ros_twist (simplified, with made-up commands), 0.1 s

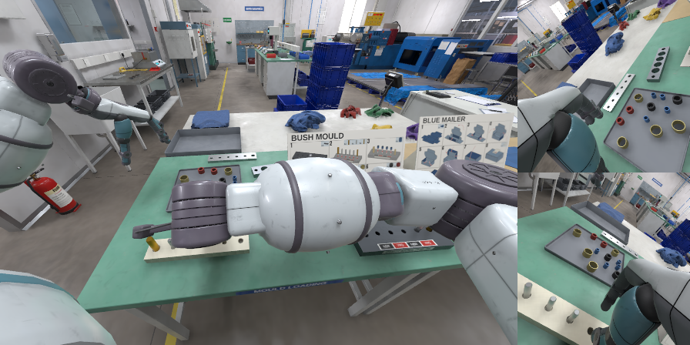R 415 255 950, 0 0 -100, 86 50 0, 17, tips 21 32 153, 23 85 155, 8 54 93. L 497 569 1081, 0 0 -100, -100 0 0, 119, tips 21 14 152, 30 -130 154, 6 -130 154. Base. Head 26 39. Camera 221 38 1375, 70 33 -64, 43 -90 0

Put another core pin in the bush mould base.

right_twist: {linear: {x: -0.040, y: 0.078, z: -0.017}, angular: {x: 0.00, y: 0.00, z: 0.00}}
right_gripper: {position: 0.017}
right_thumb: {thumb_x: 0.000, thumb_y: 0.000, thumb_z: 0.000}
right_index: {index_x: 0.000, index_y: 0.000, index_z: 0.000}
right_middle: {middle_x: 0.000, middle_y: 0.000, middle_z: 0.000}
left_twist: {linear: {x: 0.000, y: 0.000, z: 0.000}, angular: {x: 0.00, y: 0.00, z: 0.00}}
left_gripper: {position: 0.119}
left_thumb: {thumb_x: 0.000, thumb_y: 0.000, thumb_z: 0.000}
left_index: {index_x: 0.000, index_y: 0.000, index_z: 0.000}
left_middle: {middle_x: 0.000, middle_y: 0.000, middle_z: 0.000}
cmd_vel: {linear: {x: 0.000, y: 0.000}, angular: {z: 0.00}}
head: {pan: 0.00, tilt: 0.00}
